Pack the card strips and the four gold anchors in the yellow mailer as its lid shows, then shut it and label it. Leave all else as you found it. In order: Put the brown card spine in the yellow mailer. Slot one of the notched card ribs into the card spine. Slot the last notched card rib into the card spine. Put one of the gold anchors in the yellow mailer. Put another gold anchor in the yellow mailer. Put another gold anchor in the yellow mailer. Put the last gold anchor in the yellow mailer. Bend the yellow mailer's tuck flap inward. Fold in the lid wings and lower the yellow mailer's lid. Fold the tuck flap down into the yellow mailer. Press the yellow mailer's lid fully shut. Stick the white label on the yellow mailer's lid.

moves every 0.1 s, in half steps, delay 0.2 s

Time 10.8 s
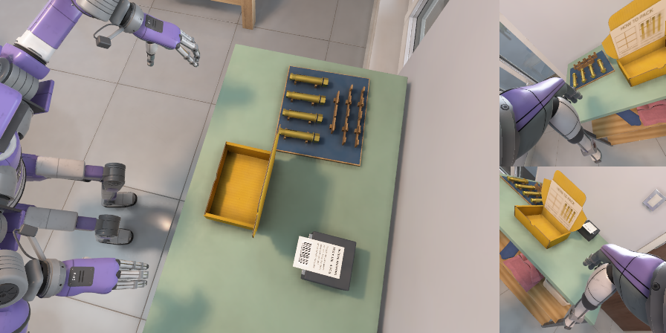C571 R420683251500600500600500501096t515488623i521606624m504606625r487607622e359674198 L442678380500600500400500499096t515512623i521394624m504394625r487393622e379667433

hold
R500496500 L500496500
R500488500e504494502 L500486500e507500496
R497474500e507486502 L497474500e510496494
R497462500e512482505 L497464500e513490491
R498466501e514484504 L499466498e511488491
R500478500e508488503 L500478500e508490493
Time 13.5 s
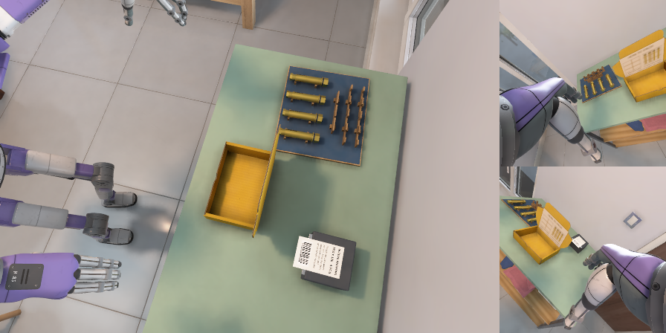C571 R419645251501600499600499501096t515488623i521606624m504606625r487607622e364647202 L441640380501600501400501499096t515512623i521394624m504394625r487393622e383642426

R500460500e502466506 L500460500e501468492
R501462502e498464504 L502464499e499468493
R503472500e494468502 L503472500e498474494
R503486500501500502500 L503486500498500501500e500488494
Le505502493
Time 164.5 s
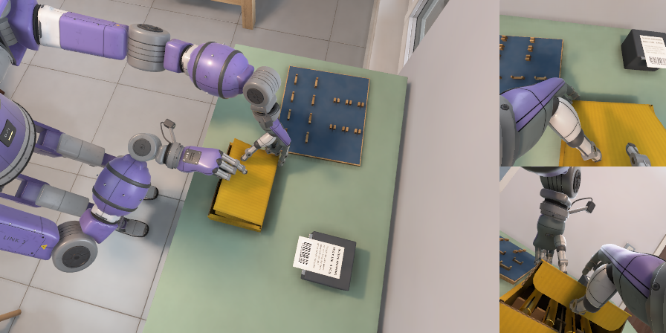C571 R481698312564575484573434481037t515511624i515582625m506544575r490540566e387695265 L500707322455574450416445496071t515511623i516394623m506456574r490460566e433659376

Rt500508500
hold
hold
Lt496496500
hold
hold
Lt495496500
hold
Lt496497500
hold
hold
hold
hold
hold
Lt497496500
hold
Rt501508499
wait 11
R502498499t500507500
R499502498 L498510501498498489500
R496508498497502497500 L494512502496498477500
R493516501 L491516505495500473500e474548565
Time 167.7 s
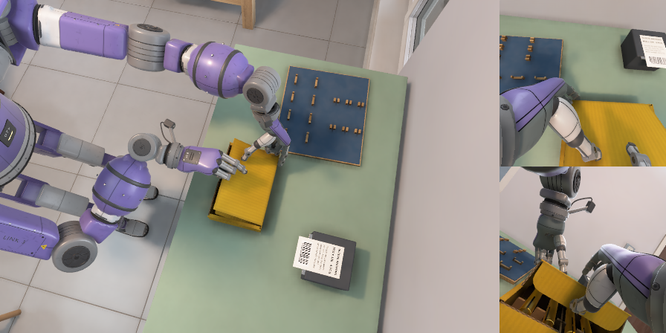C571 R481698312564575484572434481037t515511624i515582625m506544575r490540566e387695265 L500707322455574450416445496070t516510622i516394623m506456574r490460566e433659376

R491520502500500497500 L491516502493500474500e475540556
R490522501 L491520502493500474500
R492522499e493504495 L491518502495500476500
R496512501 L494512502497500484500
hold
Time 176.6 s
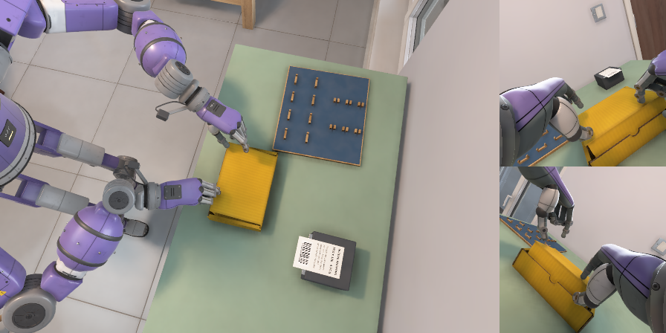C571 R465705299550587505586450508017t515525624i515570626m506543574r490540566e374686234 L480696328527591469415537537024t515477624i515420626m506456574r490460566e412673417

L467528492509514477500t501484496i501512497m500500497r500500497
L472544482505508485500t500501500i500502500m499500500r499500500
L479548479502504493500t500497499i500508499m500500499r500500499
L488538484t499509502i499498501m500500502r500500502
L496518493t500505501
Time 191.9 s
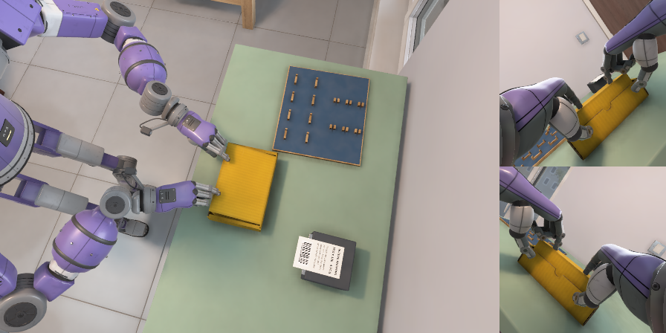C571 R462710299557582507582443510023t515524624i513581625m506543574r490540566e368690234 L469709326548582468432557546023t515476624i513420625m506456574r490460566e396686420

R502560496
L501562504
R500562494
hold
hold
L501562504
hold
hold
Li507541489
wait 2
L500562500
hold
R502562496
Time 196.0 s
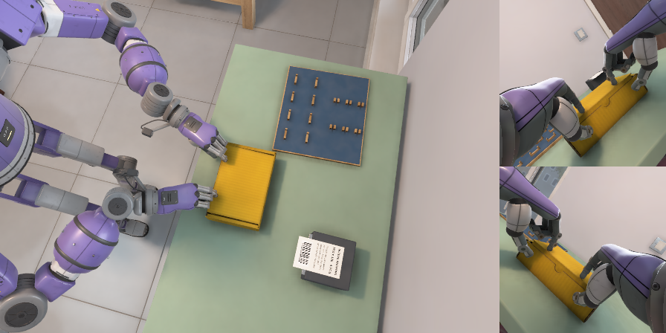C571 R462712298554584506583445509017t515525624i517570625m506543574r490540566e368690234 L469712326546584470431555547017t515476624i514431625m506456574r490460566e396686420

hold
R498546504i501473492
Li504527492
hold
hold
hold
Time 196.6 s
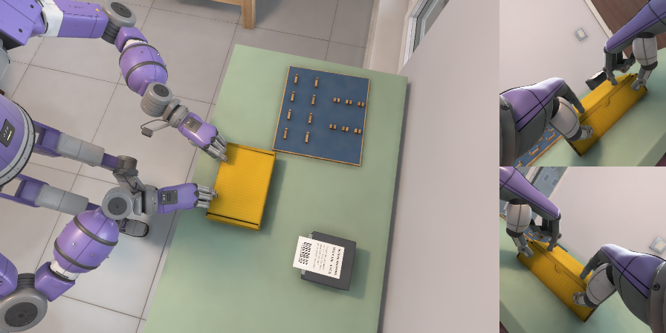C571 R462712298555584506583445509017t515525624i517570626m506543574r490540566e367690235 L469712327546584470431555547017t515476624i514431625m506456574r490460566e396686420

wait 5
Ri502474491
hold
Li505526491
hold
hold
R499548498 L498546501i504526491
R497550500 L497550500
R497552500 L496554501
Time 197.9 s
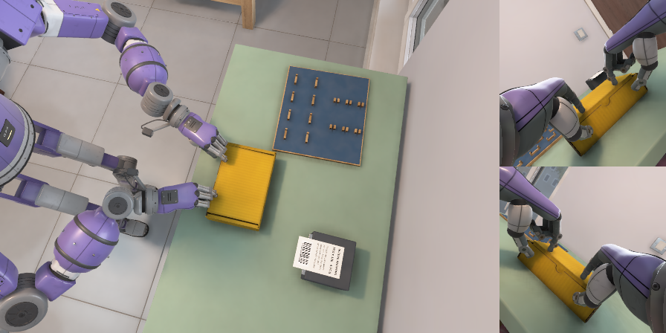C571 R462712298554584507583445509017t515525624i515569625m506543574r490540566e368690235 L469712327546584470430555547017t515476624i515431625m506456574r490460566e396686420

R497554500 L497556503
R499556498 L500558503
R499558498i504472491 L500560503
hold
Li505529491
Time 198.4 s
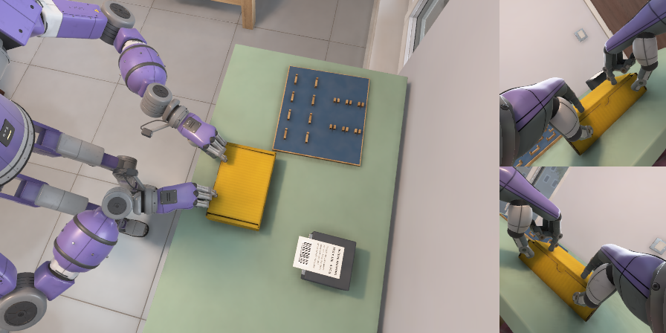C571 R462713298555583507583444509018t515525624i515571625m506543574r490540566e367690235 L469713327547583469431556546018t515476624i514429625m506456574r490460566e395687420

R503556497i505469491 L501558502i505530491
hold
hold
R502556496
L501558502
R502556496
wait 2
R503558497 L501558502
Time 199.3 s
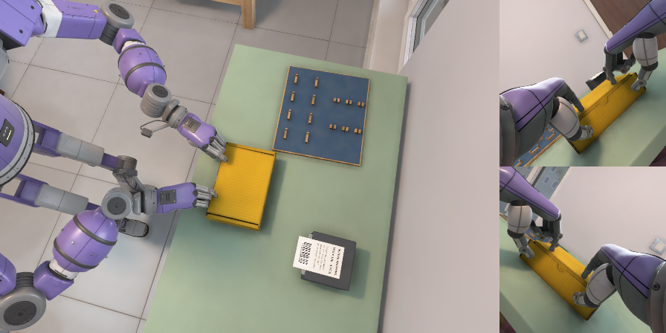C571 R461713299556583507582444510018t515525624i514573626m506543574r490540566e366691235 L468713327547583469431556546019t515476624i514427625m506456574r490460566e395687420

Ri505469490e507498502
L501560502
hold
hold
R502558496i506469490
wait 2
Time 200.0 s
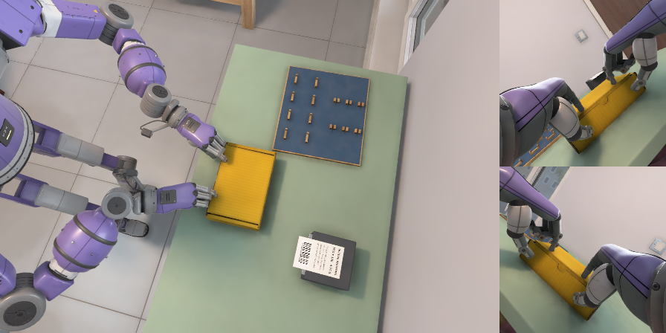C571 R462713299556583507582444509018t515525624i514573625m506543574r490540566e367690235 L468713327547582469432557546019t515476624i514427625m506456574r490460566e394687420

L503560500
hold
hold
L501560502
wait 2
R501560504i502469490 L503560500
hold
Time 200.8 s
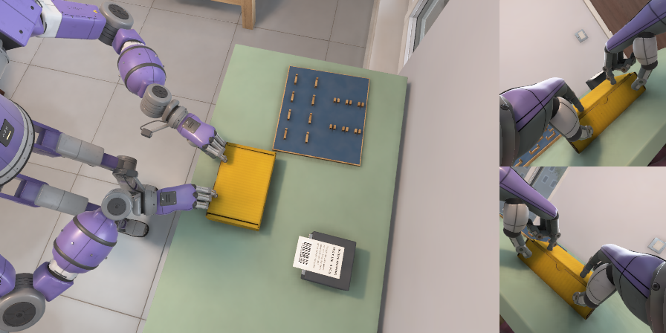C571 R462713298556583507582444509018t515525624i518573626m506543574r490540566e366690235 L468713327547582469432557546019t515476624i514427625m506456574r490460566e394687420

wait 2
R500560500 L501562502
Ri504469490
Li506531491
R502560499
hold
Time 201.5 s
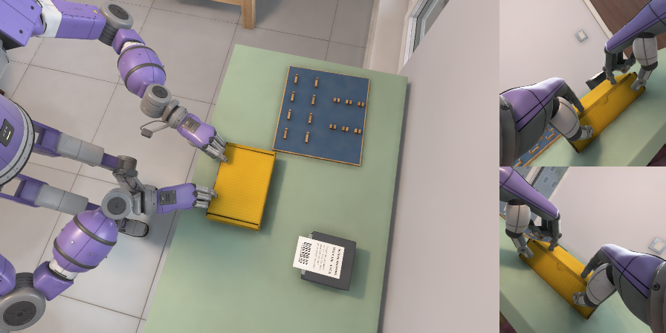C571 R461714298556582507582443509019t515525624i515573626m506543574r490540566e366690235 L468714327547582469432557546019t515476624i514427625m506456574r490460566e394688419

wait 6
L499562496
hold
hold
hold
hold
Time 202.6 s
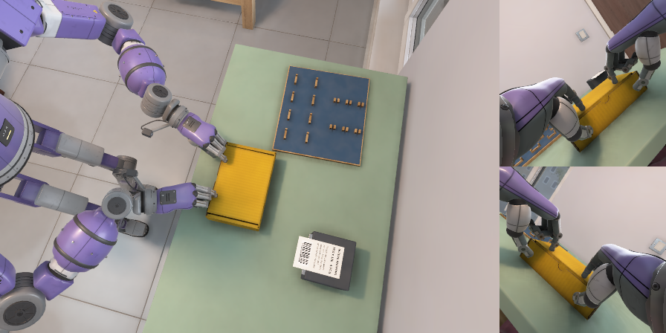C571 R461714299556582507582443510019t515525624i514573625m506543574r490540566e366690235 L469714328548582469431557545019t515476624i517426626m506456574r490460566e394688420

Li502532490
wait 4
Ri505469491
hold
hold
hold
R503558497
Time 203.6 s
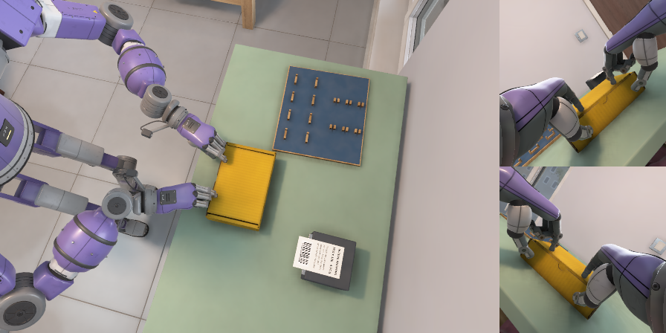C571 R461714299556583507582444510019t515525624i514573625m506543574r490540566e366691235 L468714327547582469432557546019t515476624i514427626m506456574r490460566e394688419

Li506532490
hold
R502558496
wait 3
R503558497
L500562497
Li503533489
hold
hold
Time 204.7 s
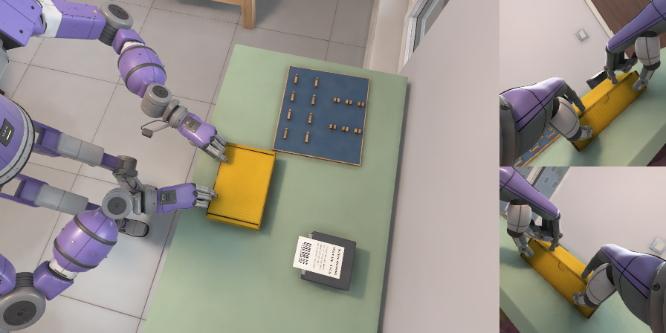C571 R461714299556583507582444510019t515525624i514573625m506543574r490540566e366691235 L469714327547582469431557545019t515476624i517427626m506456574r490460566e394688419

hold
hold
Ri506468490
R503560497
hold
hold
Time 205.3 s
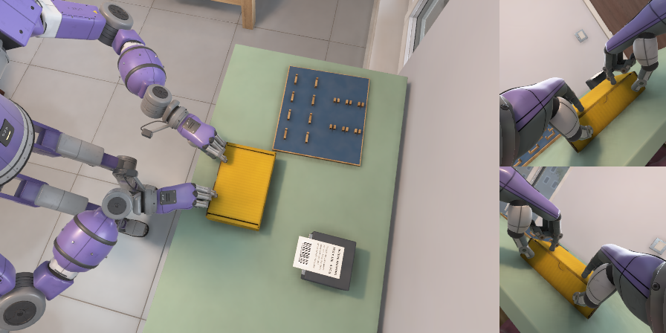C571 R461714299556583507582444509019t515525624i514573626m506543574r490540566e366691235 L468714327547582468432557546019t515476624i514427625m506456574r490460566e394688419

R501562502i503468490
hold
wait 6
R501562502i503468490
L501562502
hold
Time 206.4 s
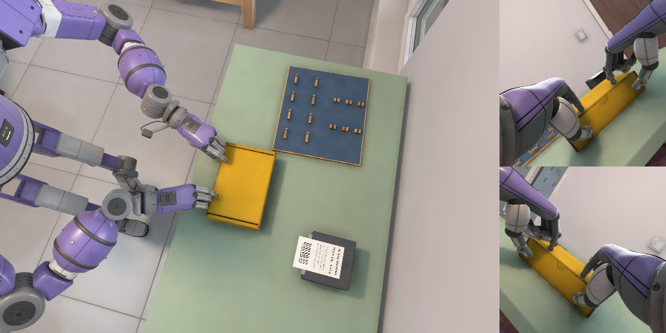C571 R461714298556582507582443509019t515525624i516573626m506543574r490540566e366691235 L468714327547582469432557546019t515476624i514427625m506456574r490460566e394688419

hold
Li506532490
hold
Li505532490
hold
hold
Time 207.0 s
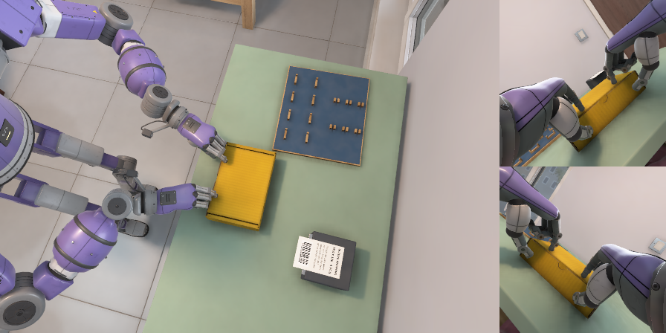C571 R461714298556582507582443509019t515525624i515573626m506543574r490540566e366691235 L469714327548582469432557546019t515476624i516426626m506456574r490460566e394688419

Ri504468491
hold
hold
hold
hold
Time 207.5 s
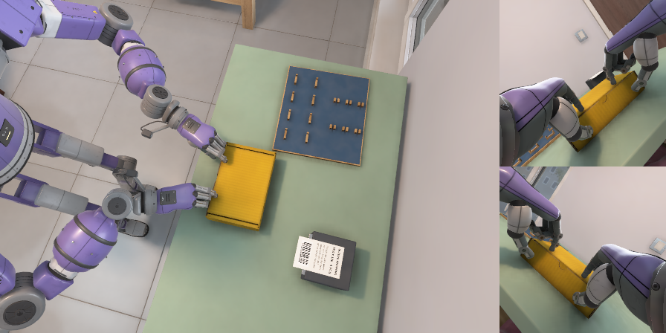C571 R461715299556582507582443509019t515525624i514574626m506543574r490540566e366691235 L468714327547582468432557546019t515476624i514426625m506456574r490460566e394688419

Ri505468490
hold
hold
Ri505467490
hold
Ri506467490
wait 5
R503562500
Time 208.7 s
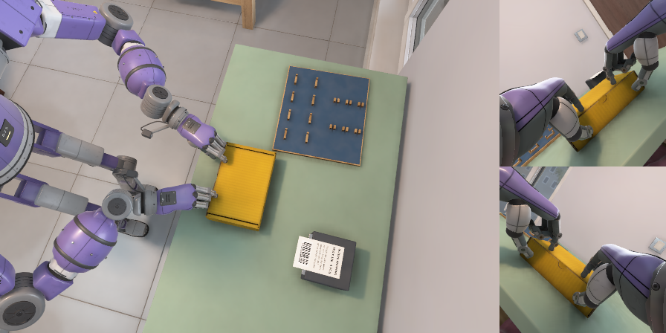C571 R461715298556582507582443509019t515525624i516574626m506543574r490540566e366691235 L468714327547582469432557546019t515476624i514427625m506456574r490460566e394688419

Ri504467489
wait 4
L503560500
hold
L501562502
hold
hold
hold
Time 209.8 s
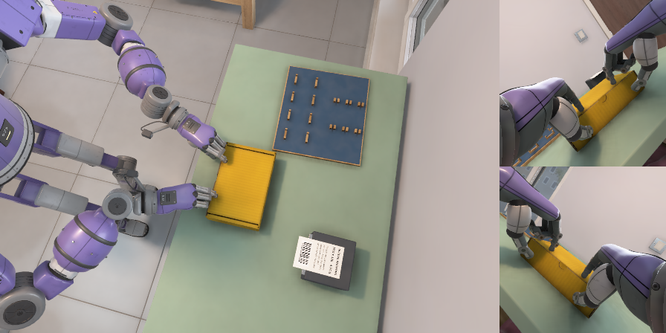C571 R461715298556582507582443509019t515525624i514573625m506543574r490540566e366691235 L468715327547582469432557546019t515476624i514426625m506456574r490460566e394688419

Ri505468490
L503562500
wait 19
Li506532491
hold
L501562502
L500562497
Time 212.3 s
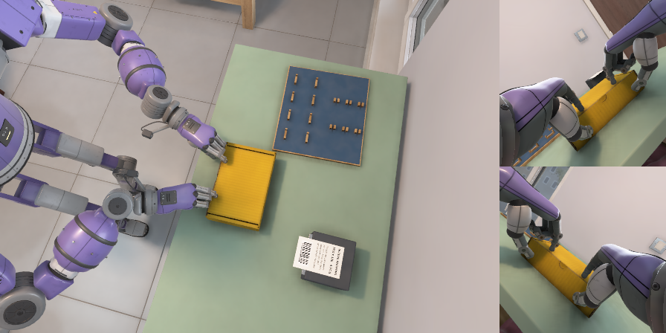C571 R461715299556582507582443509019t515525624i514573625m506543574r490540566e366691235 L468715327548582469432557546019t515476624i515426626m506456574r490460566e393688419

hold
Ri505468491 Li503533490
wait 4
Ri506468490
hold
Li502533489
hold
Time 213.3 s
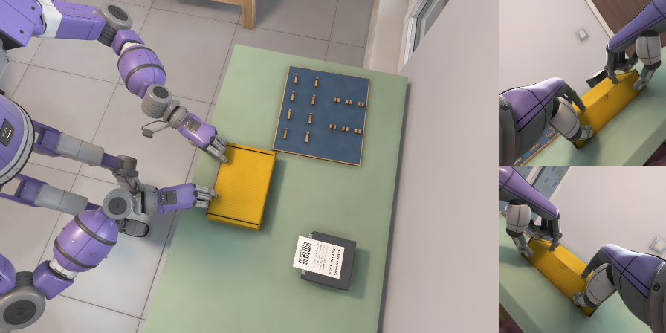C571 R461715298556582507582443509019t515525624i515574626m506543574r490540566e366691235 L469715328548582469431557545020t515476624i518426626m506456574r490460566e393688419

hold
hold
R504528502 L503530497
R507496502 L506498498
R510460505 L508462493e545462506
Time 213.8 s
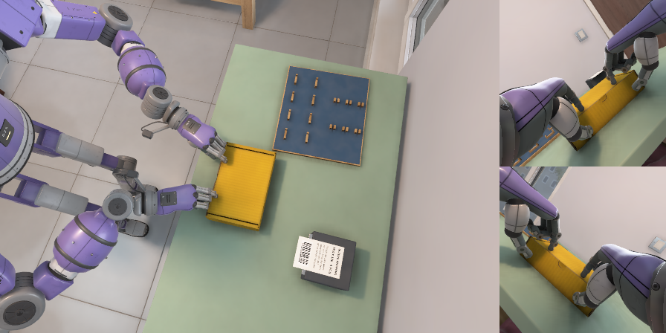C571 R461715298556583507582444509019t515525624i516573626m506543574r490540566e366691235 L468715327547582469431557546019t515476624i515426625m506456574r490460566e393688419

R504432505 L503432495e546456508
R504424505i498505502 L503422495i499496502e539462506
R504442502i496522508 L503442497i497478509
R504470502i496524508 L504470499i496476508
Ri497516504 Li497483504
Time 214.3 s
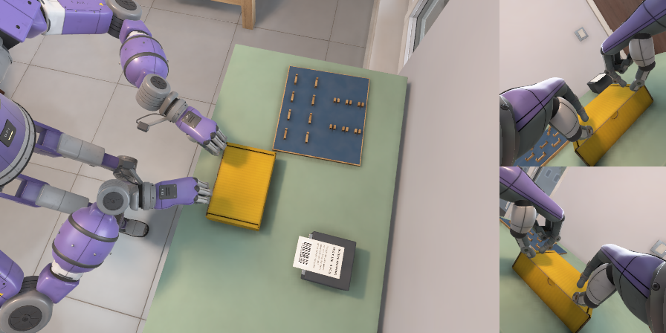C571 R463702299550586506586450510006t515525624i519548619m506543574r490540566e373686233 L470702326542586472428551548006t515476624i519453619m506456574r490460566e402681420

R500502500
hold
hold
Ri500501500
R500506500 L500506500
R500508500
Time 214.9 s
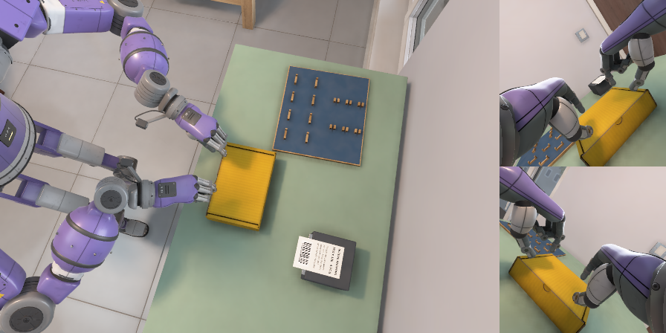C571 R464699299550587506586450510017t515524624i515568625m506544574r490540566e375685233 L470699326542587472428550548017t515476624i515431625m506456574r490460566e404679421

hold
hold
hold
B501502499
B503507497
B506515494
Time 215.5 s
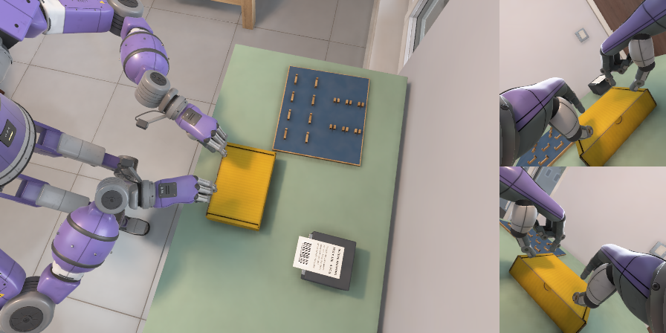C571 R464700299550587506586450510017t515524624i515569625m506544574r490540566e375685233 L470699326542587472428550548017t515476624i515431625m506456574r490460566e404679421

B509523491
L501504504 B511529489
B513532487
B513533486
B513532487
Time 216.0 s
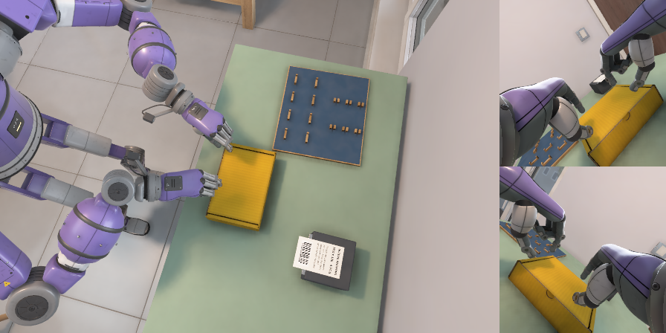C571 R467700303550587505586450508017t515524624i515569625m506544574r490540566e377685240 L475699330541587471429550550017t515476624i515431625m506456574r490460566e411679427

B511529488
B509523491
B507517493
B504509496
hold
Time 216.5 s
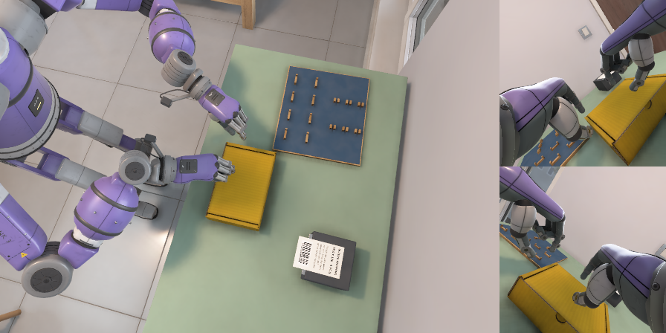C571 R475700312550587502587450504017t515524624i515569625m506544574r490540566e382685252 L484700339540587469431550553017t515476624i515431625m506456574r490460566e424679438

hold
L497500497
hold
hold
hold
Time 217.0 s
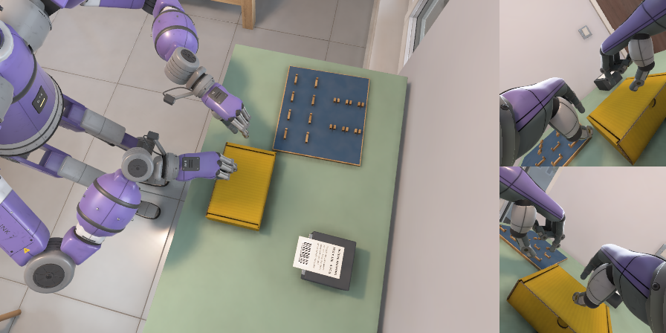C571 R476700313550587502587450503017t515524624i515569625m506544574r490540566e383685254 L484699339540587469432550553017t515476624i515431625m506456574r490460566e426679439

hold
R515504471505500490500t500503500i500498500 L505498496503506503500
R533508440511500482500 L512498492507512505500
R549512413514500477500t501512498i501490498m500500498r500500498 L519494486512520508500
R554512406516498473500t500499500i500500501m500500501r500501500 L524496482515524511500
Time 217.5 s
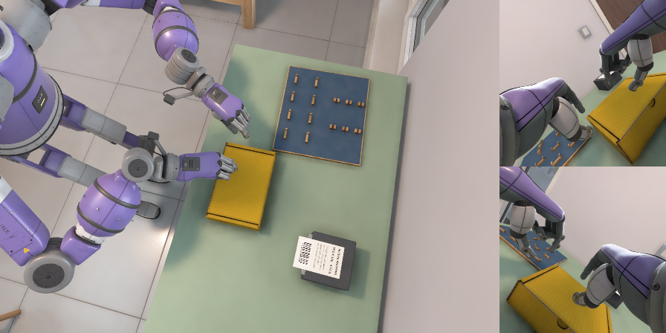C571 R477700311552586503586448503016t515525624i515569625m506544574r490540566e381685253 L485700339538587469432549554017t515476624i515431625m506456574r490460566e426679439

R556516399516498470500t501507499i501493499m500500499r500500499 L528492481515528511500
R554516400516500470500t499495501i499503501m500500501r500500501 L527494479515528514500
R555514402516500470500 L527492479515528514500
R558516399516500470500 L527492479516530513500
R562520407515500471500 L528492481516528513500
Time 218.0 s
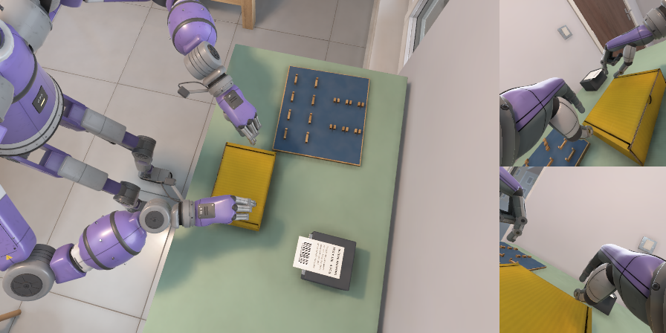C571 R491702288570570514571430495006t516532624i516562625m506543573r490540565e372686251 L490699335524593474442536573017t515476624i515431625m506456574r490460566e437667436

R567524418513500475500 L526492481515528511500
R565522447508500485500 L520494483512522511500
R558518469 L514496488509516508500
R536512487 L508498493504510505500
L502500499
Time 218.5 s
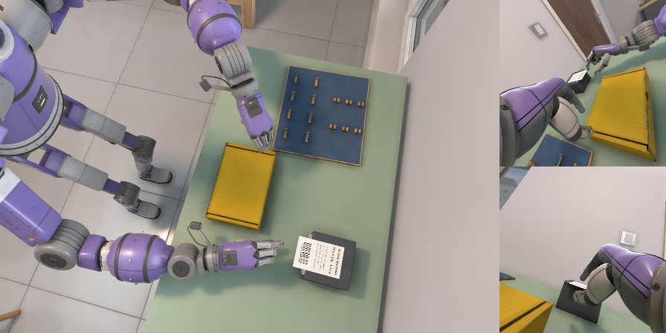C571 R508707266583551522555417486013t515527624i515566625m506543574r490540566e383695267 L496697330509598482459520589017t515476624i515431625m506456574r490460566e447657426

hold
R498500501500500500500
hold
hold
R500500500
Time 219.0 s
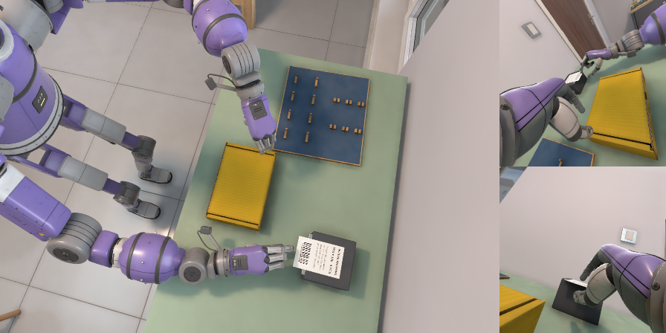C571 R512708265583551522554417486013t515527624i515566625m506543574r490540566e389693269 L497696329507598484462518591017t515476624i515431625m506456574r490460566e448656423

hold
R500498500 L500498500e501492502
R499496498 L500496500
hold
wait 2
R522502494t500503500i500498500
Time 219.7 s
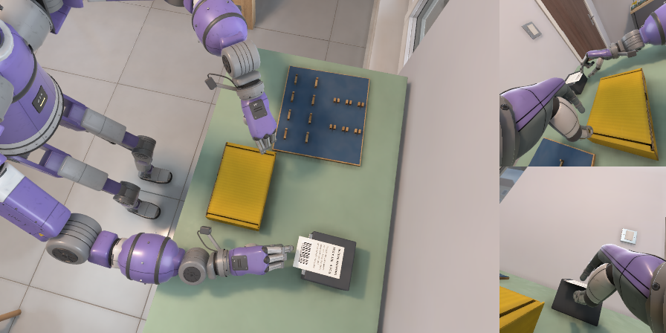C571 R512708264583551522554417486013t515527624i515566625m506543574r490540566e388693269 L497696329507598484462518591017t515476624i515431625m506456574r490460566e448655423

R541504489t500505500i500496500
R552502487t500505500i500495500 L500500500
R543502489t500504500i500495500
R527498495t500504500i500495500
R510500499t500504500i500495500
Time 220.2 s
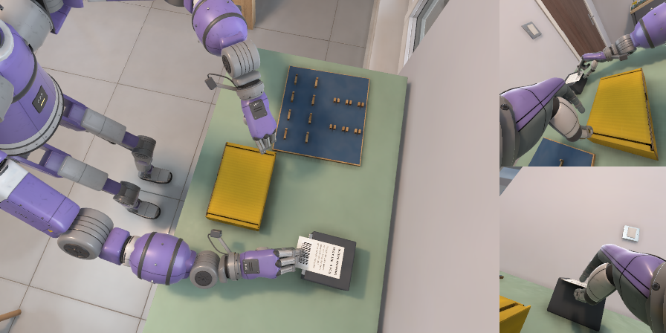C571 R520708262583550522554417486006t515532624i515562625m506543574r490540566e397689271 L497696329507598484462518591017t515476624i515431625m506456574r490460566e448655423

Rt500504500i501495500
Rt500504500i501495500
Rt500504500i501495500
Rt500504500
Rt500503499i500495498
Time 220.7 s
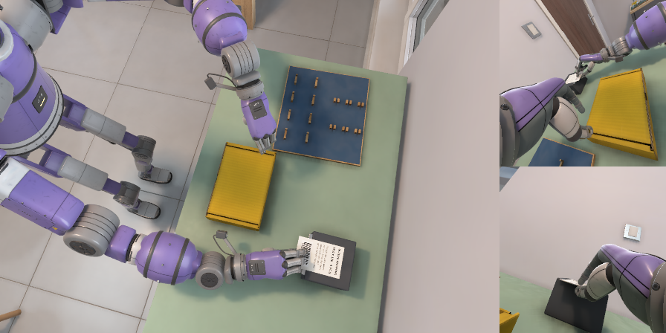C571 R522708262583551522554417486000t515537624i516555626m506543574r490540566e402685273 L497696329507598484462518591017t515476624i515431625m506456574r490460566e448655423

R497502500t501510496i502488495m500500498r500500498
R486500502t502517493i503481492m500500497r500500497
R473498505t502518493i504480491m500500497
R458494510499500498500i502479490m500500497r500500497
R454486511498500494500t504515494m500500497r500500497
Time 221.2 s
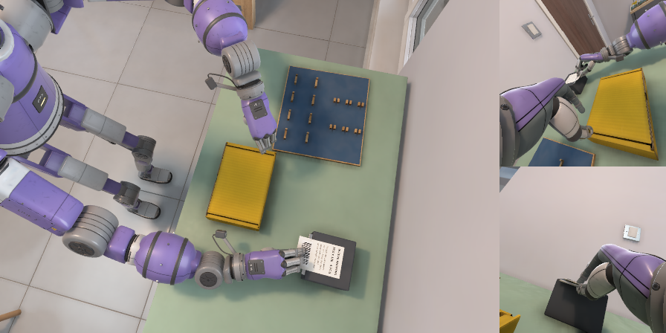C571 R521708262583551522554417486000t515541623i520553626m506544572r490540564e401686272 L497696329507598484462518591017t515476624i515431625m506456574r490460566e448655423

R451468511495500485500t507515494i502482492m500500497
R445448516495500476500t509516494i502485493m500500497r500500497
R437438531494500471500m500500497e436546527 L500500500
R430442550495498473500m500500497r500501497e432548538
R432460572496498483500t511517493i503486493m500500497
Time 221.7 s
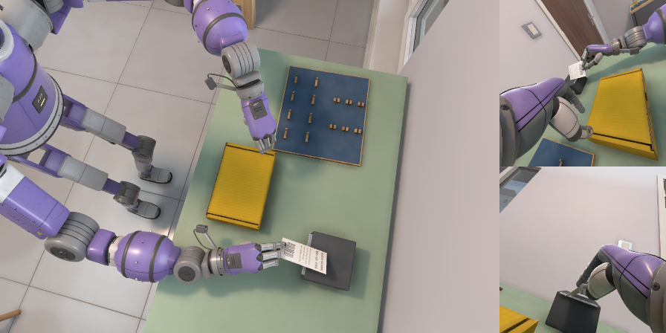C571 R508699266589541520544411489000t510542623i517548624m507544567r490540559e386695270 L497696329507598484462518591017t515476624i515431625m506456574r490460566e448655423

R438480591
R442492601i503487494m500501498r500501499
R443496605501498502500
R443496602t512516493m500501499r500501499
R446496597501498502500
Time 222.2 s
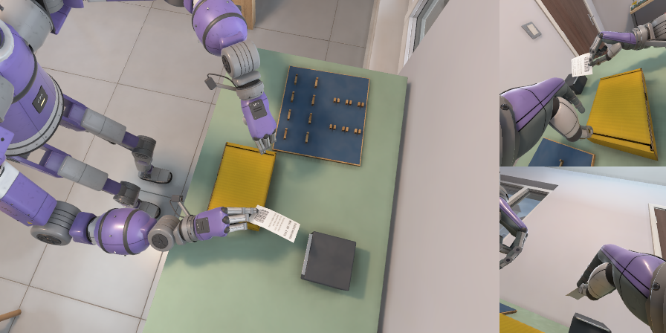C571 R492692287592533520535407491000t510542623i517549624m507544563r490542557e368705280 L497696329507598484462518591017t515476624i515431625m506456574r490460566e448655423

R454498582
R466498564t513517493
R482500534500498500500
R493500514
hold
